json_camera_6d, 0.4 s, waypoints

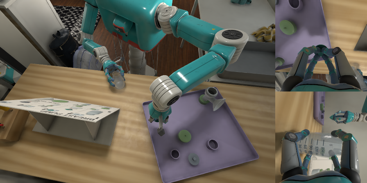R -110 -67 720, 54 79 -30, -57 8 -82, 74, tips 0 -47 122, 42 0 123, 0 40 122, -46 0 123. L 84 107 546, 3 50 86, -75 58 -31, 9, tips 0 10 122, 11 0 121, 0 -12 122, -11 0 121. Base. Camera 663, -3 -49 -87
{"right": {"position": [-0.110, -0.067, 0.720], "rotation": [0.621, -0.606, -0.497, -0.573, 0.083, -0.816], "gripper": 0.074, "thumb": [0.000, -0.047, 0.122], "index": [0.042, 0.000, 0.123], "middle": [0.000, 0.040, 0.122], "ring": [-0.046, 0.000, 0.123]}, "left": {"position": [0.084, 0.107, 0.546], "rotation": [0.657, 0.643, -0.395, -0.754, 0.579, -0.312], "gripper": 0.009, "thumb": [0.000, 0.010, 0.122], "index": [0.011, 0.000, 0.121], "middle": [0.000, -0.012, 0.122], "ring": [-0.011, 0.000, 0.121]}, "base": [0.000, 0.000, 0.000]}

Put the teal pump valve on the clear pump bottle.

{"right": {"position": [-0.036, -0.050, 0.711], "rotation": [0.570, -0.691, -0.444, -0.490, 0.147, -0.859], "gripper": 0.059, "thumb": [0.000, -0.009, 0.110], "index": [-0.007, 0.001, 0.097], "middle": [0.000, -0.008, 0.095], "ring": [0.007, 0.001, 0.097]}, "left": {"position": [0.034, 0.022, 0.571], "rotation": [0.824, 0.482, -0.298, -0.566, 0.723, -0.396], "gripper": 0.000, "thumb": [0.000, -0.014, 0.104], "index": [-0.022, 0.000, 0.093], "middle": [0.000, 0.022, 0.093], "ring": [0.022, 0.000, 0.093]}, "base": [0.000, 0.000, 0.000]}
